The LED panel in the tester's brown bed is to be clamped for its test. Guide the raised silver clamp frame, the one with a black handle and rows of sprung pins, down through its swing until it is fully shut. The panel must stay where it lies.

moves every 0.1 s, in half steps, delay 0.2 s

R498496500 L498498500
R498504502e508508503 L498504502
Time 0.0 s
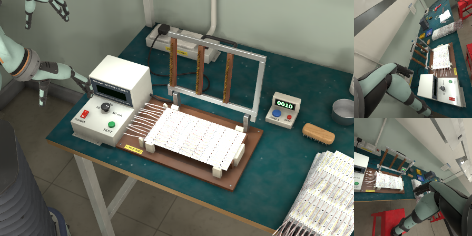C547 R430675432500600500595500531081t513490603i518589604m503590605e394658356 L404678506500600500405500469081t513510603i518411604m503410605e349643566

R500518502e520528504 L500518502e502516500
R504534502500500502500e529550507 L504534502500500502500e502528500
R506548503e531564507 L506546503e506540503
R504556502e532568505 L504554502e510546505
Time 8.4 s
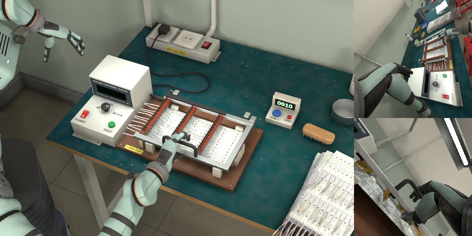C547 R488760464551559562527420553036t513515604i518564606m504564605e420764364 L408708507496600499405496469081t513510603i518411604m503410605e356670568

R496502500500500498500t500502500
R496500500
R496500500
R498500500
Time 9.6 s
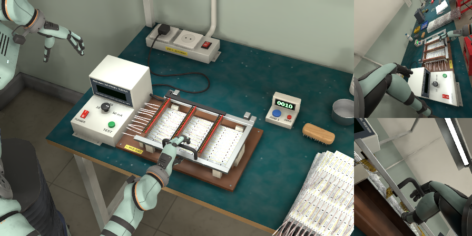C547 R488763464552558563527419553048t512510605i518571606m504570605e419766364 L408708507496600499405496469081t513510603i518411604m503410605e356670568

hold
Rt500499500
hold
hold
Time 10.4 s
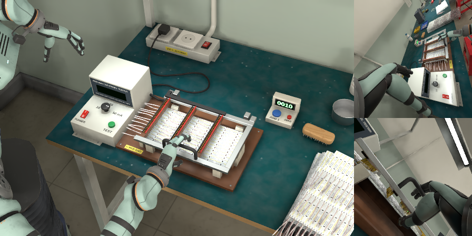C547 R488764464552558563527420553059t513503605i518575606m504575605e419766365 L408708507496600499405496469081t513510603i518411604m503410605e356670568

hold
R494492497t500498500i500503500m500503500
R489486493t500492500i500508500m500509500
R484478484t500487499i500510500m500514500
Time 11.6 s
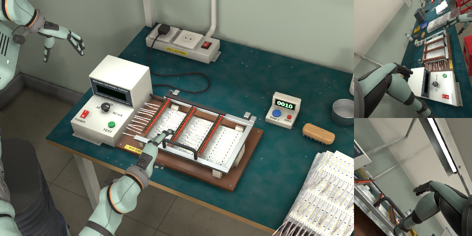C547 R475742448552559562527420553081t513489603i518589604m503589605e408746348 L408708507496600499405496469081t513510603i518411604m503410605e356670568

R485468486
R492482495
hold
hold
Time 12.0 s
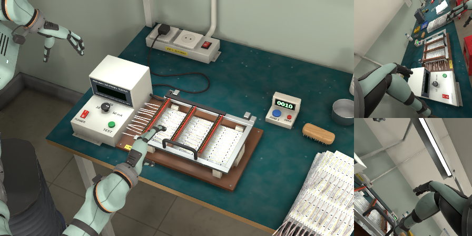C547 R472734445552559562527420553081t513489603i518589604m503589605e404738345 L408708507496600499405496469081t513510603i518411604m503410605e356670568

hold
hold
hold
hold
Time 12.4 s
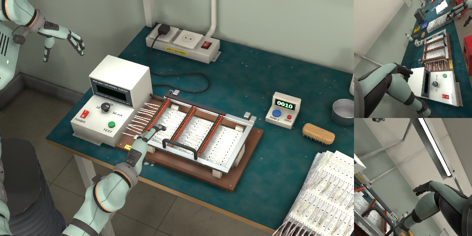C547 R472734445552558563527420553081t513489603i518589604m503589605e404738345 L408708507496600499405496469081t513510603i518411604m503410605e356670568

hold
hold
hold
hold
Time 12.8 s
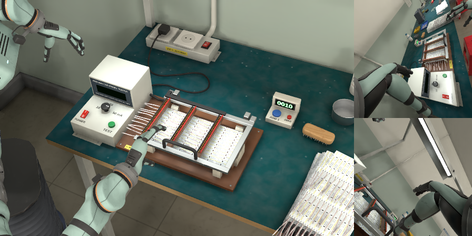C547 R472734445552558562527420553081t513489603i518589604m503589605e404738345 L408708507496600499405496469081t513510603i518411604m503410605e356670568

hold
hold
hold
hold
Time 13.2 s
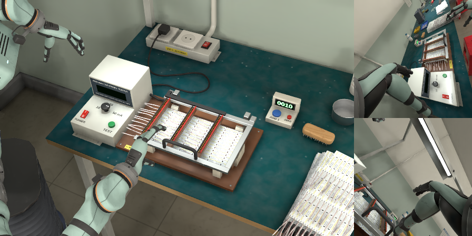C547 R472734445552558563527420553081t513489603i518589604m503589605e404738345 L408708507496600499405496469081t513510603i518411604m503410605e356670568

hold
hold
hold
hold
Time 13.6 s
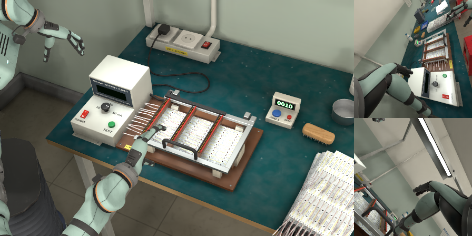C547 R472734445552558562527420553081t513489603i518589604m503589605e404738345 L408708507496600499405496469081t513510603i518411604m503410605e356670568

done
